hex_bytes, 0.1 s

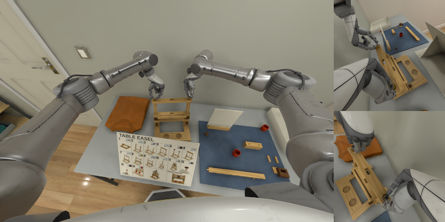R 143 547 558, 10 88 -47, -41 47 78, 9, tips 16 33 135, 17 69 136, 7 47 80, -11 43 71. L -76 548 544, -27 94 -20, -95 -29 -6, 10, tips 16 -32 134, 16 -69 136, 7 -47 80, -11 -43 71. Base. Camera 824, 0 79 62, 100 0 0

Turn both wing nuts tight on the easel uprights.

7FB7FE7FD8078F1AA7E978008008008008008008008008008008008008008008007FA707AA4E9D800800800800800800800800800800800800800800800
